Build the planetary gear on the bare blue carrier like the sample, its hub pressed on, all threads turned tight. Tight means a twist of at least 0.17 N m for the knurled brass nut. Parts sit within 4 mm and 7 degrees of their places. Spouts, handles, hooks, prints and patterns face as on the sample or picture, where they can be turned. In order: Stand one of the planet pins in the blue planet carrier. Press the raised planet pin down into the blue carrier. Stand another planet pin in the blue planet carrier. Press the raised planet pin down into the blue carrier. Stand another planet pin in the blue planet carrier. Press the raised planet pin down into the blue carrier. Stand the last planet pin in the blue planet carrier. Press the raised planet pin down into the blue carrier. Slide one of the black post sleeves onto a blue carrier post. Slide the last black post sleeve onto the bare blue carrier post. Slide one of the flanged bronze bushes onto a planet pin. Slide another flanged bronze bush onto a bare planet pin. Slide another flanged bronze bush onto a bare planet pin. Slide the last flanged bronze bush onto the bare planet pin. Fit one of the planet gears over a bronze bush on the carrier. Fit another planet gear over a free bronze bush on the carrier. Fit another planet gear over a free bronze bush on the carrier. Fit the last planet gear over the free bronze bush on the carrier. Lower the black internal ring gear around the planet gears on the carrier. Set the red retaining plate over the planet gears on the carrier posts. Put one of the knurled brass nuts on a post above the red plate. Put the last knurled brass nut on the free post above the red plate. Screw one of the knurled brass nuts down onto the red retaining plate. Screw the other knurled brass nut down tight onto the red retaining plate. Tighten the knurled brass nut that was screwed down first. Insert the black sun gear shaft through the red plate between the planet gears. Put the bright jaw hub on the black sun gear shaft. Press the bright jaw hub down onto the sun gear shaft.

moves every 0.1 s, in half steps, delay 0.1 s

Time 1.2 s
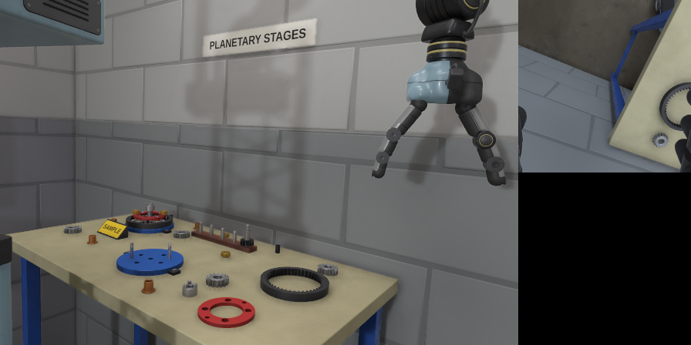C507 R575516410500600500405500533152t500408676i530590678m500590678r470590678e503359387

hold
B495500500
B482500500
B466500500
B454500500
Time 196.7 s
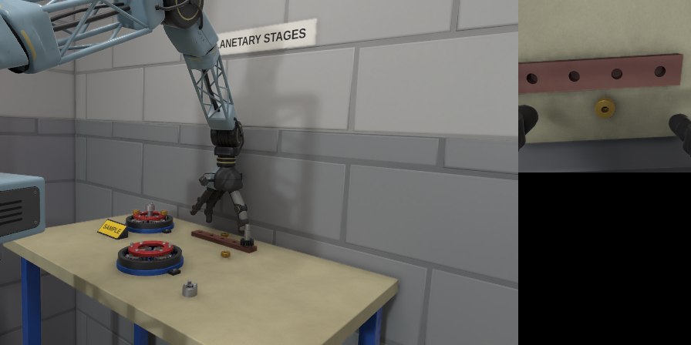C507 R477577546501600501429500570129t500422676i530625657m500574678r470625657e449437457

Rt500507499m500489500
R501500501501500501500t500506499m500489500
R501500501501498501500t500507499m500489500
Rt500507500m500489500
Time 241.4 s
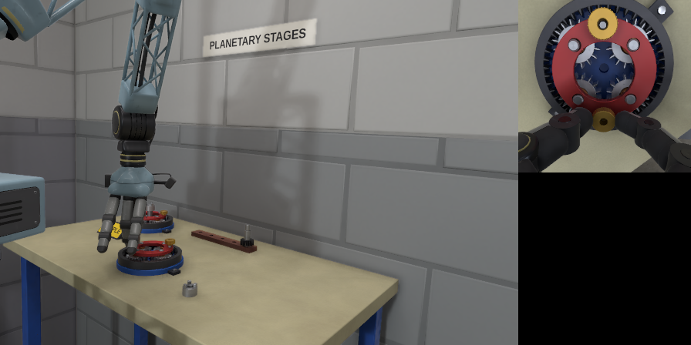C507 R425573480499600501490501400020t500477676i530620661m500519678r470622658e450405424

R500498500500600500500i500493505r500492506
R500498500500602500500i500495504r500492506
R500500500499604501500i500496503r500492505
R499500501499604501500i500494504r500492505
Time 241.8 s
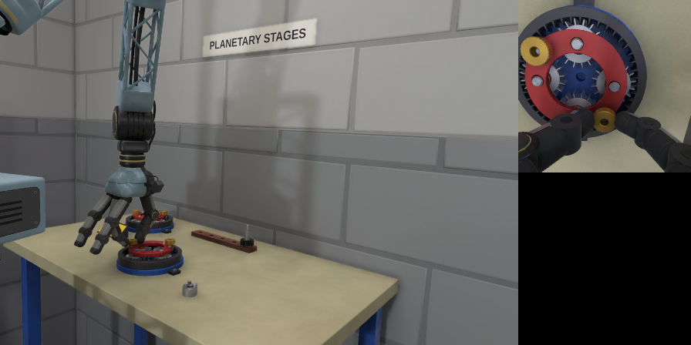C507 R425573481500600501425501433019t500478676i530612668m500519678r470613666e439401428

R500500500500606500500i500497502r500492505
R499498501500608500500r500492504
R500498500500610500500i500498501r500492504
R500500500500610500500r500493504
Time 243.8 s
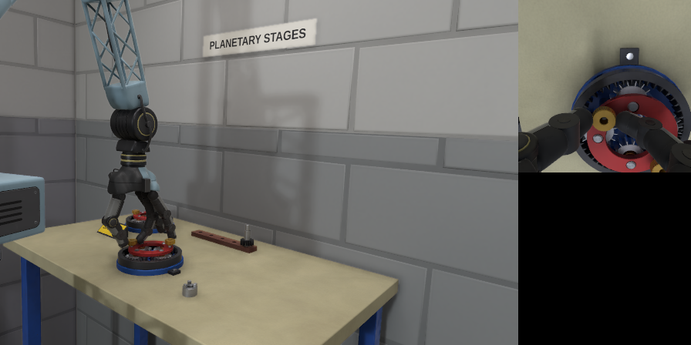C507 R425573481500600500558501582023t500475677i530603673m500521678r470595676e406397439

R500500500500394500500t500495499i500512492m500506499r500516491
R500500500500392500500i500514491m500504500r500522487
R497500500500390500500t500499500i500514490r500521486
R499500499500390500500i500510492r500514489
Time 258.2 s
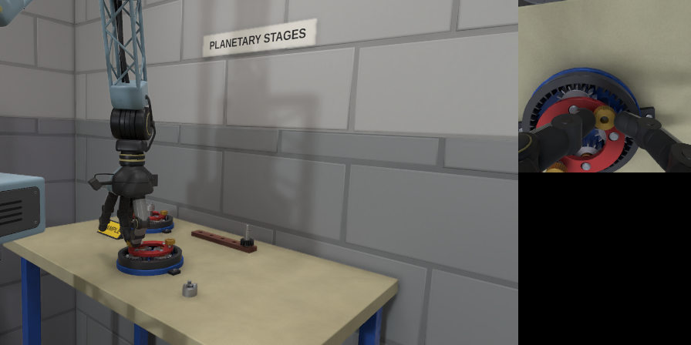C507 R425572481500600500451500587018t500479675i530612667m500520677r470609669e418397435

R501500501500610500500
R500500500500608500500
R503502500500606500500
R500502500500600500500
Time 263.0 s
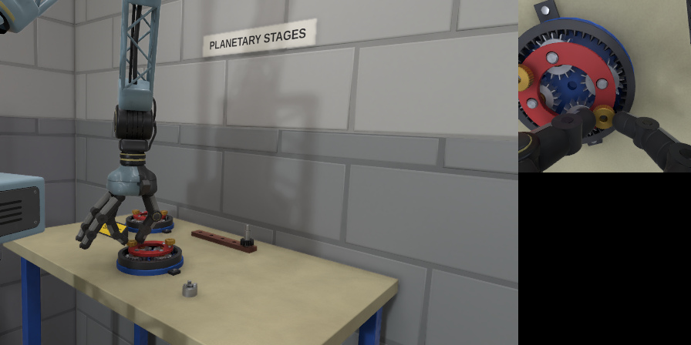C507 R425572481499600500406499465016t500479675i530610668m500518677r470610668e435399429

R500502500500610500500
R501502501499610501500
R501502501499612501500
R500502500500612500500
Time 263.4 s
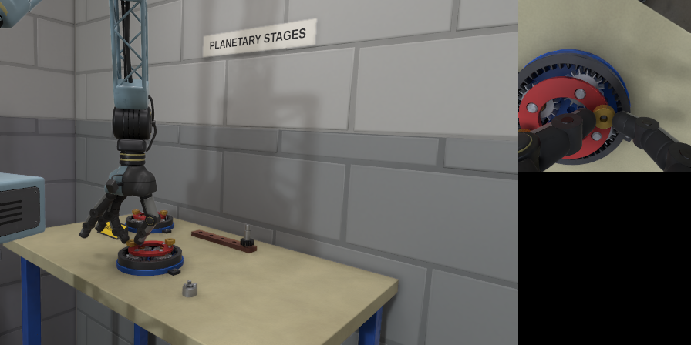C507 R425572481499600500409499543016t500479675i530610668m500518677r470610668e425397432

R500502500500610500500
R500502500500610500500
R503504500500612500500i500501499
R501502499500612500500
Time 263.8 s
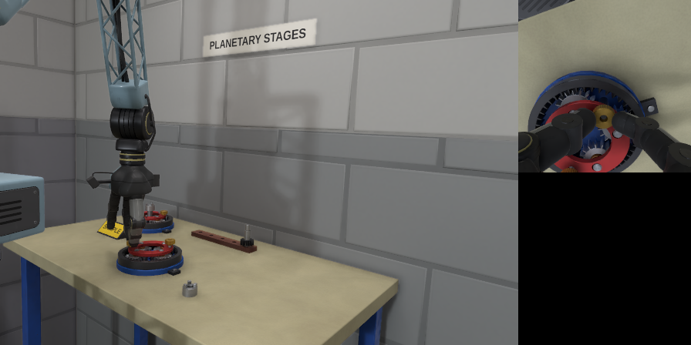C507 R425572481500600501468499595015t500479676i530610668m500518677r470610668e415396436

R500502500500610500500
R501504499500608500500t500504499
R501502499499604501500
R501502499500586500500
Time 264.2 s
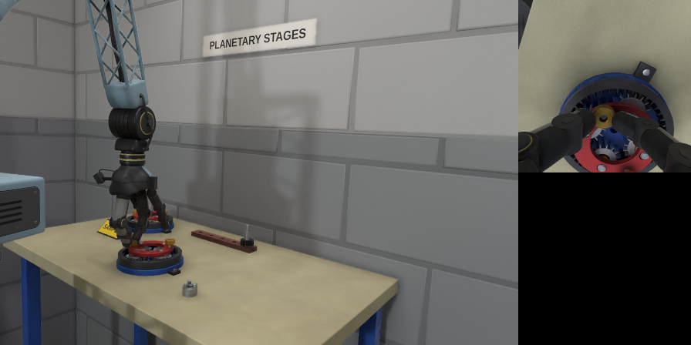C507 R425572481500600501546499589015t500479675i530611668m500517677r470610668e406396438

R500504500500558500500
R500502500500532500500
hold
hold
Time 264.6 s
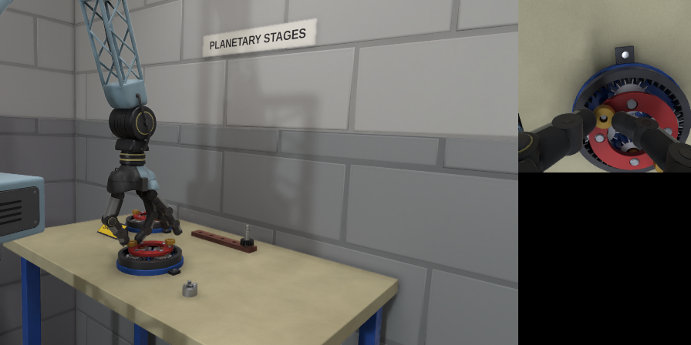C507 R425572481500600501575500567014t500479675i530611668m500517677r470610668e403396439

R500504500497486500500t500503499m500496499
R500504500497468500500t500501500m500499500
R500502500499440501500t500499500m500501500
R500502500500416500500
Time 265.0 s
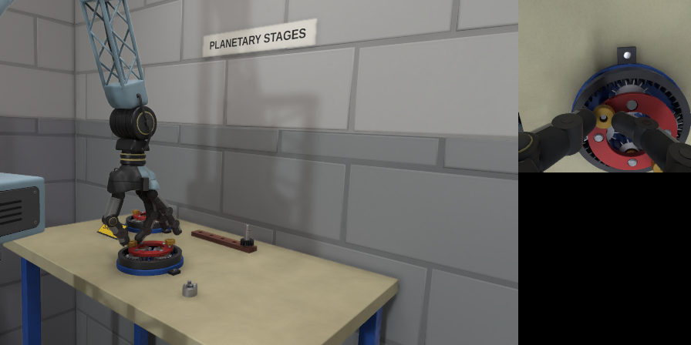C507 R425572481500600499564500577015t500479676i530611668m500518677r470610668e405397439

R500504500500400500500t500499500m500501500
R499502499500392500500t500499500m500501500
R499502499500388500500t500496500m500503500
R500502500500388500500t500493500i500505497m500506500r500505497
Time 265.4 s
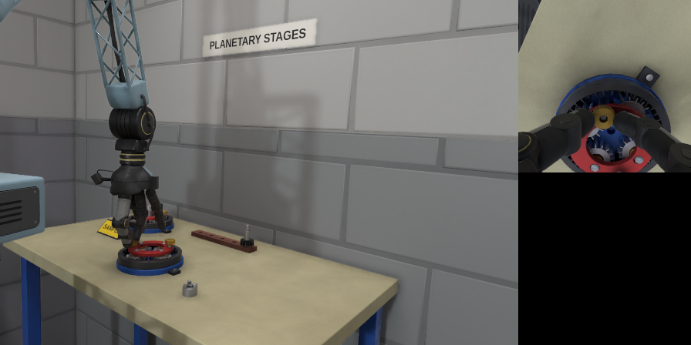C507 R425572481501600499496501600019t500477676i530611667m500520677r470610668e413396436

R500502500500390500500t500493500i500509494m500507500r500510493
R501500499500392500500t500496500i500510492r500511492
R500500497500392500500t500499500i500507494m500502500r500509493
R500500500500392500500i500505495r500506495
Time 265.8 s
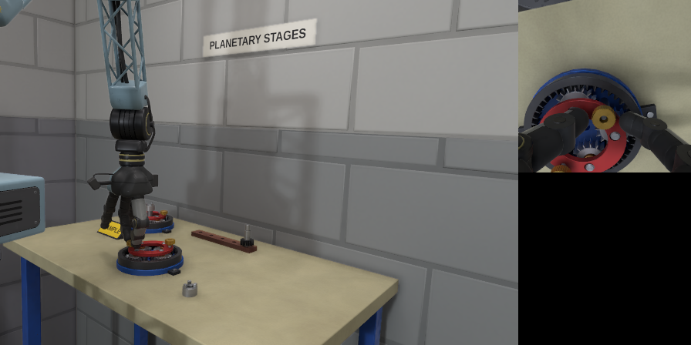C507 R425573481501600500425501566032t500471676i530620661m500526678r470620661e423397433

R500500500500392500500
R500498500500392500500i500502498
R499500499500392500500r500501499
R500500500500392500500
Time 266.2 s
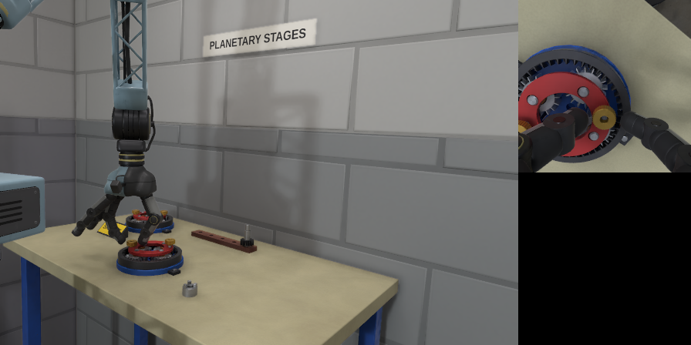C507 R425572481501600500400501491032t500471676i530624657m500526678r470624657e433399430

R501500499500392500500m500500501
R501500499500396500500i500501500
R501500499500398500500
R500500500500400500500m500499500
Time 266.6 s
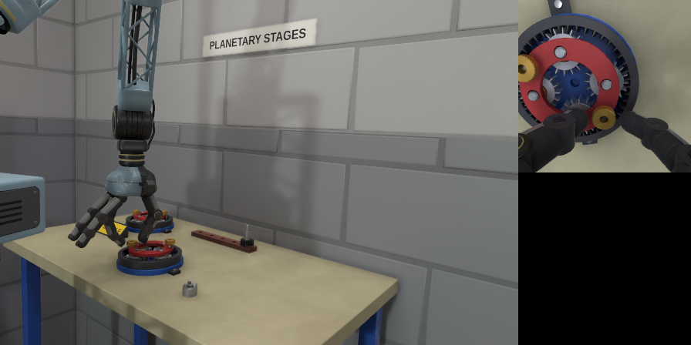C507 R425572480501600500436501423032t500471676i530625656m500527678r470625657e445403426

R500500500500402500500t500504500m500495500
R500500500500404500500t500505500m500494500
R500500500500422500500t500505500m500494500
R500500500500450500500t500505500m500494500
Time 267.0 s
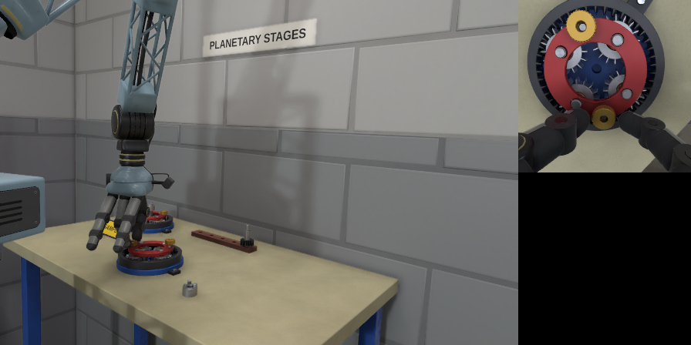C507 R425572480500600500502500400024t500475676i530625657m500522678r470625657e455407422

R500500500500484500500t500505500m500494500
R500500500500514500500t500505500m500499499
R500502500501548501500t500502499m500494498r500499501
R500502500501578501500t500504498i500497503m500491496r500495504
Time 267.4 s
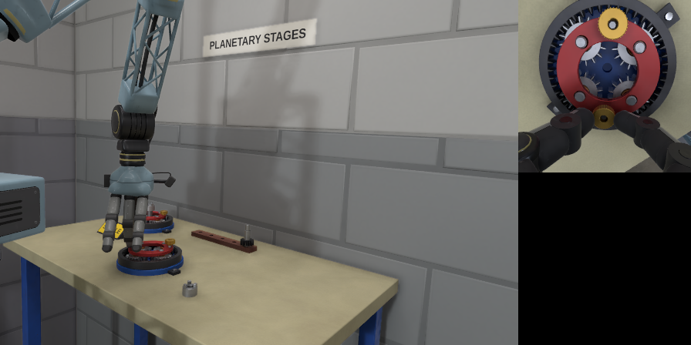C507 R425572480500600500511500401019t500478676i530625657m500520679r470625657e456408422

R499500499500594500500i500495504r500493506
R499500501500598500500t500505498i500494505m500491497r500492506
R499502501499600501500t500504499i500495504r500493505
R500502500499604501500i500493505r500493505
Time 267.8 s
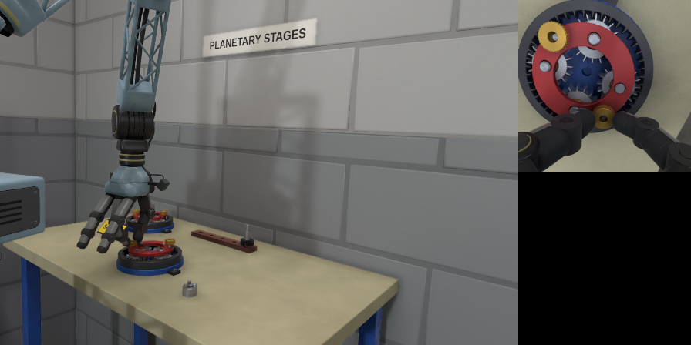C507 R425572480500600501443501418016t500479675i530619661m500518677r470617663e444402426

R501502501500606500500
R500502503500606500500i500495504
R500502500500608500500i500496503r500498501
R501502501499610501500
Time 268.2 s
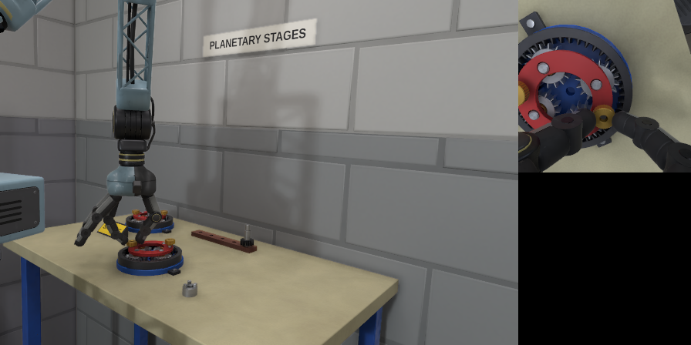C507 R425572481500600501402500482015t500479675i530613666m500518678r470612667e432399430

R501502501499610501500
R501502501500608500500
R500502500499608499500
R500502500497610500500
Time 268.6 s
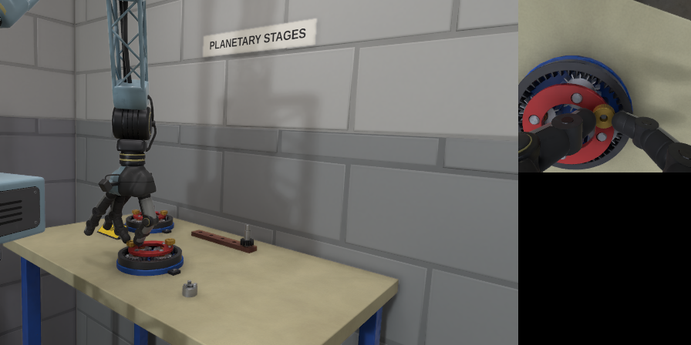C507 R425572481500600500419500559015t500479675i530611668m500517678r470610667e422397433

R503502500499610501500
R501502499500608500500
R501502499500608500500
R501502499500610500500
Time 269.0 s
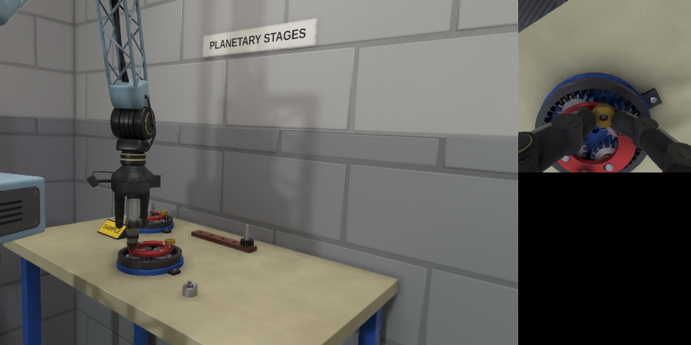C507 R425572481500600500486500599014t500479675i530611668m500516677r470610667e413396436

R501502499500608500500
R499504499500602500500t500504499m500496499
R497504497499586501500
R499504499499560501500
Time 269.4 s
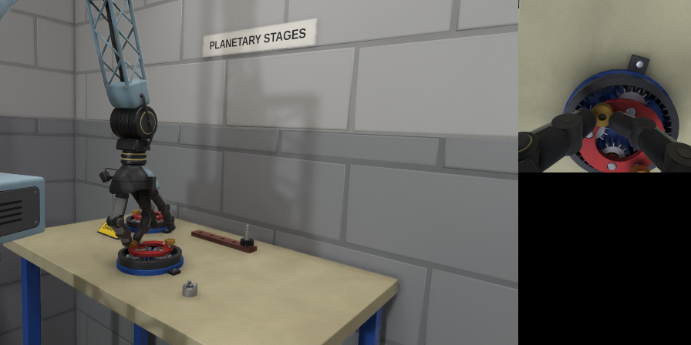C507 R425572481500600500559500581011t500480675i530611668m500514677r470610667e405396439

R500504497499534499500
hold
R499506499500502500500
hold
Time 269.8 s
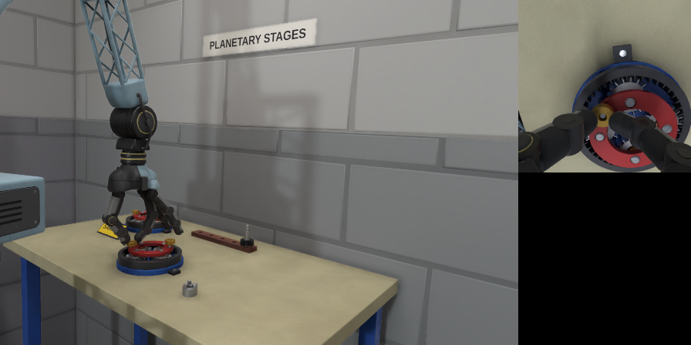C507 R425572481500600500576500565011t500481675i530611668m500514677r470610667e403396439

hold
R499504499t500502499m500499500
Rt500501500m500499500
R499504499t500499500m500501500
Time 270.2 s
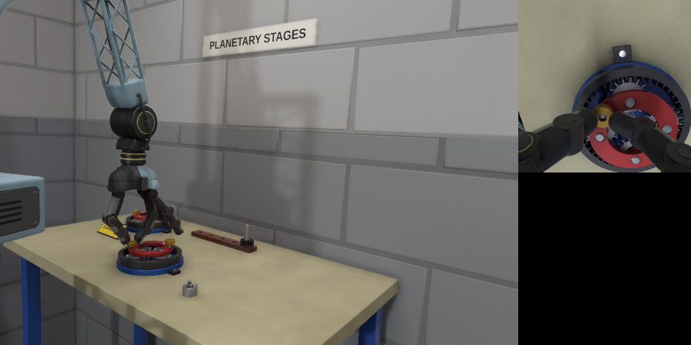C507 R425572481500600500576500565011t500481675i530611668m500515677r470610667e403396439

hold
Rt500498500m500502500
Rt500498500
Rt500494500m500506500
R499502499t500490501i500507495m500511501r500507496
R501492499t500490500i500510492m500513501r500510493
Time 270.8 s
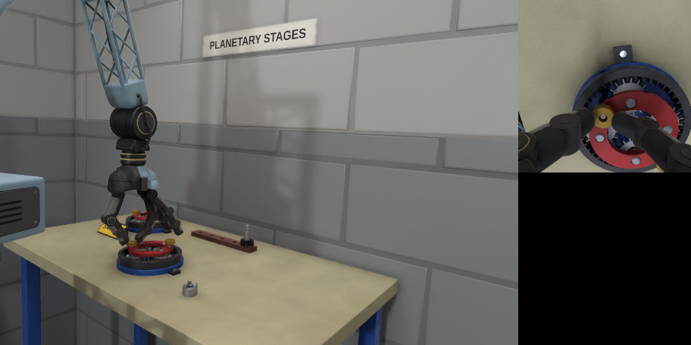C507 R425572481500600500576500566023t500475675i530612667m500521677r470612666e403397440

R507478499500496500500t500497500i500511492m500505501r500510492
R530466503500486500500t500498501i500508494m500503501r500507494
R555462507500476500500t500500501r500505496
R573474509499470501500i500502498
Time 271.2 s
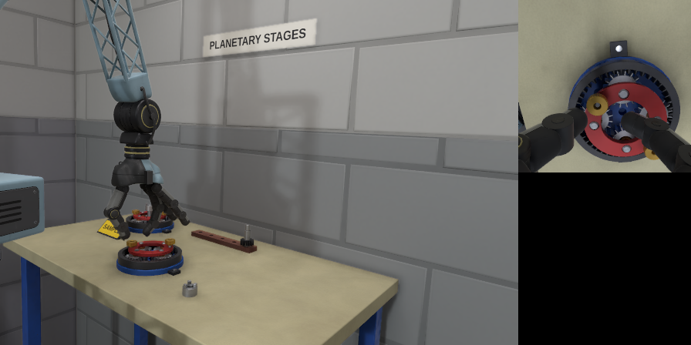C507 R431566482500600500569500572034t500470676i530624658m500528678r470623658e406394435

R578490508497468500500
R570504509499470499500
R555512509501476499500i500504497
R535516503500484500500
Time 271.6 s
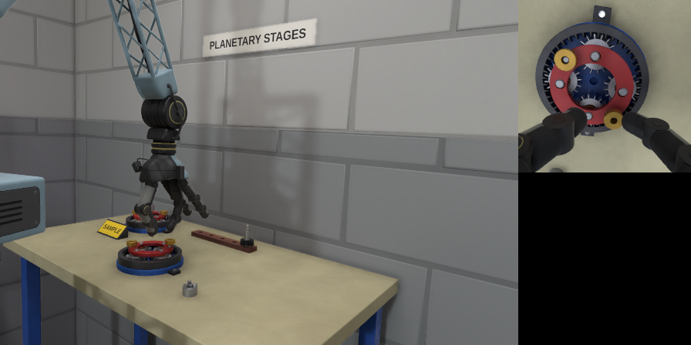C507 R445566484500600499552501585035t500470676i530622659m500528678r470624657e416396434

R518516502500492500500i500502498r500501499
R506510500
hold
hold
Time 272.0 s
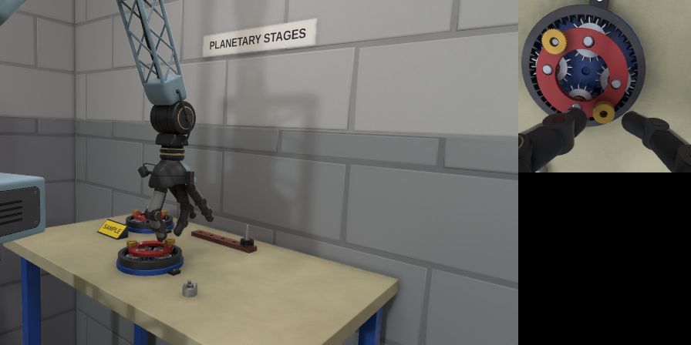C507 R448568484500600499549501587035t500470676i530625657m500528678r470625657e418397436

R501500501
hold
R500504500500498500500
R499508499
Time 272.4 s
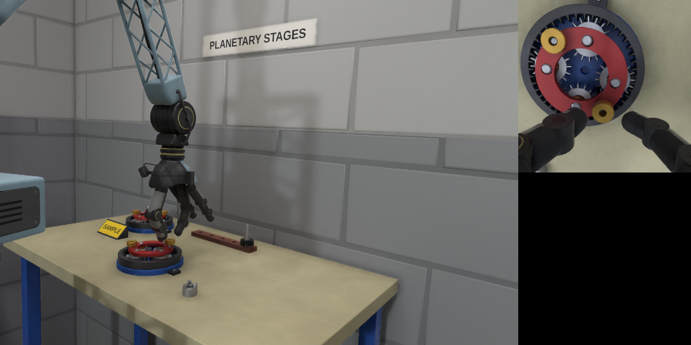C507 R448568484500600499549501587035t500470676i530625657m500528678r470625656e418397436

R499514499
R500518500
R500518500
R500514500t500502500m500498500
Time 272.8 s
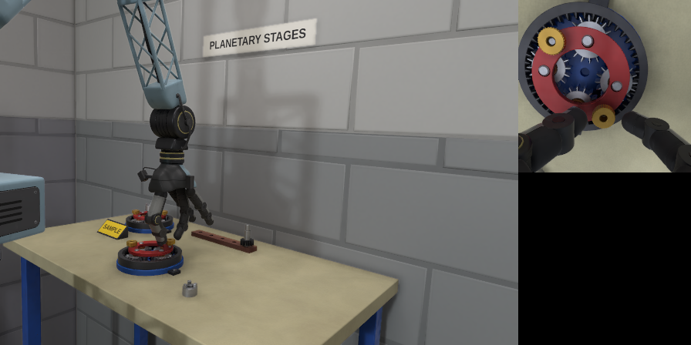C507 R448572484500600499548501588035t500470676i530625657m500528678r470625656e420399438

Rt500506500m500495500
R500504500m500495500
Rt500506500m500495500
Rt500506500m500495500
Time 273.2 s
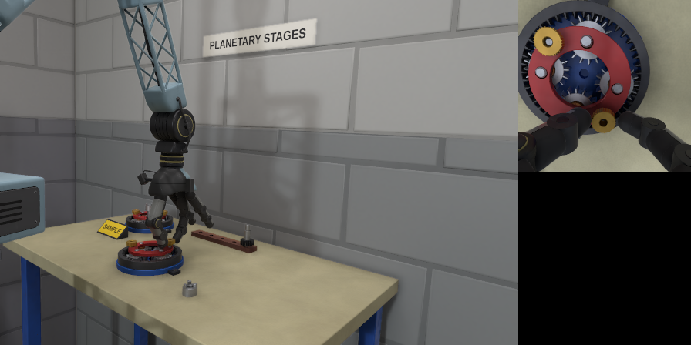C507 R448573484500600499548501588024t500475676i530625657m500523678r470625656e420400439

Rt500501500m500495500
Rm500495500
Rt500504498m500496498r500499501
Rt500509497i500495504m500492496r500495505
R500500500500502500500t500512496i500493506m500487495r500493506
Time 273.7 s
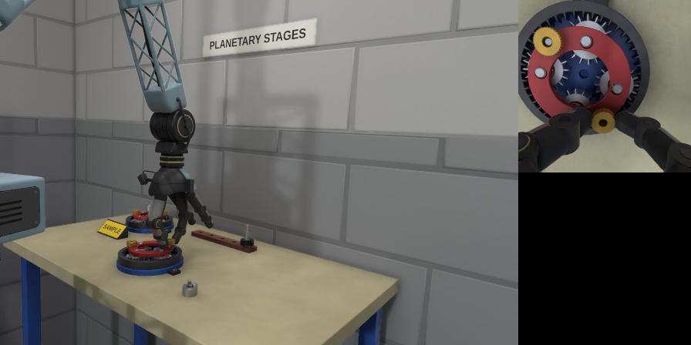C507 R448573484500600499548501588020t500476676i530624658m500520678r470624658e420400439

R500500500500512500500t500512496i500493506m500486495r500493506
R500498500500528500500i500492506r500492506
R501498499500554500500i500492506r500492506
R500500500500580500500i500492506r500492506
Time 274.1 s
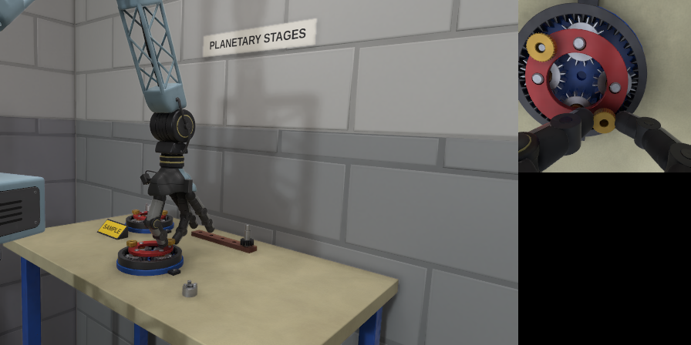C507 R448573484500600499566501575019t500477676i530614666m500519678r470614665e418400440

R500500500500598500500i500492505r500492505
R501498499500604500500i500492505r500492505
R501498499500606500500i500492504r500493504
R501500499500608500500i500492504r500493504
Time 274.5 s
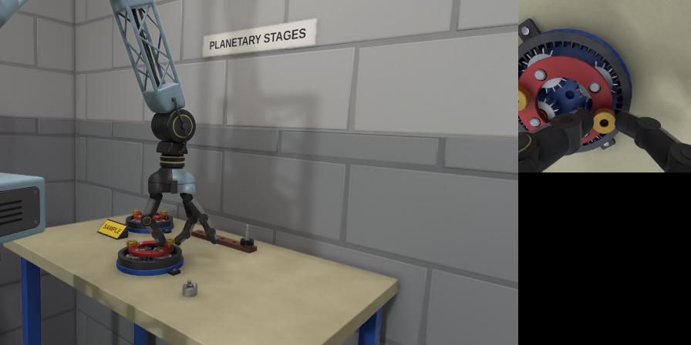C507 R448573484499600500599501511019t500477676i530604672m500519678r470605672e409401444

R501500499499608499500
R500498497499608499500i500493503r500495502
R499498499500608500500
R499500499500606500500r500497501
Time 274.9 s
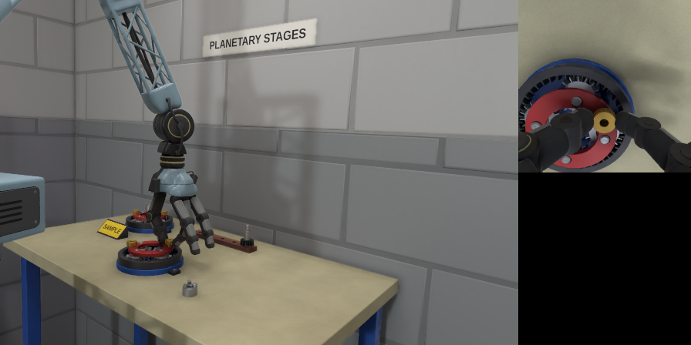C507 R448573484499600500577501436019t500478676i530596675m500519678r470598675e399404449

R499500499499604499500r500496502
R499498499499604499500
R499498499500602500500
R499500499500598500500
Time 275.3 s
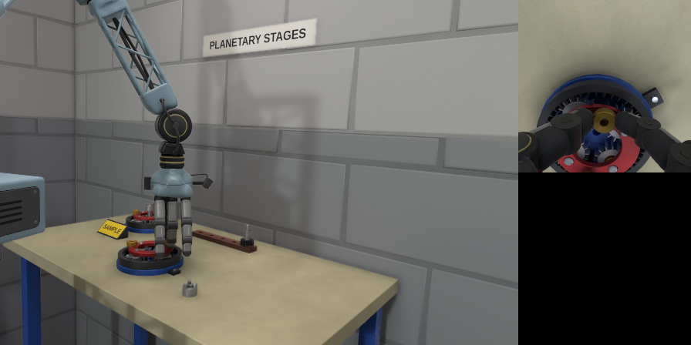C507 R448573484499600500511500401019t500478676i530595676m500520678r470595676e388408455

R499500499499596499500
R499498499499596499500t500510497
R499498499500580500500t500505499m500493498
R500498500500554500500t500500499m500500501
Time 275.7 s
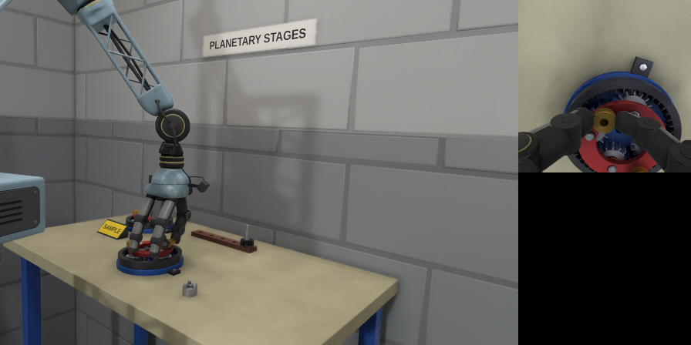C507 R448573484500600500447500415019t500477676i530595676m500520678r470594677e379413459

R500498500500520500500t500499500m500501500e484510506
R500500500500488500500
R499500499500456500500t500499500m500501499
R501500499500426500500t500499500
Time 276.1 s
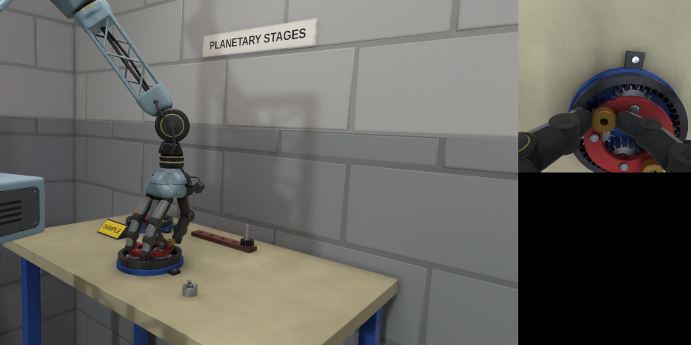C507 R447572484500600500450500413023t500476676i530595676m500521678r470594677e379413459

R501500499500408500500t500495500i500504498m500505500r500504498
R500500500500402500500t500495499i500515492r500517491
R500498500500400500500t500497499i500517491r500523486
R500498500501398501500i500516490r500521486
